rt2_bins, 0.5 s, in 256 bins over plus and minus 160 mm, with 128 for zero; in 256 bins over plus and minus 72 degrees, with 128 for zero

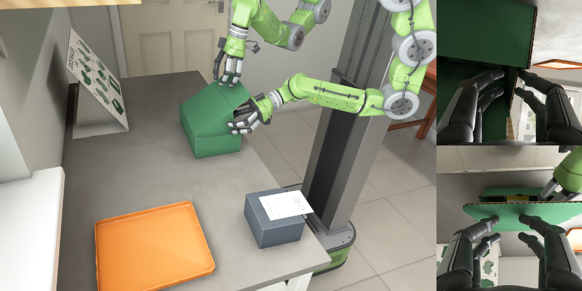R 462 -36 1060, 26 0 -97, 1 100 0, 32, tips 18 -24 147, 18 24 146, -18 24 147, -18 -24 146. L 485 95 969, 93 2 -38, -6 99 -11, 22, tips 18 21 146, 18 -17 146, -18 -18 146, -18 18 146. Base. Camera 814 882 1506, -28 -75 -59, -94 33 3

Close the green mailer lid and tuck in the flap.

0 128 128 128 128 128 128 191 128 128 128 128 128 129 128 128 128 128 128 128 108 131 138 128 128 127 204 128 124 128 128 128 128 128 128 128 128 128 128 128 128 128
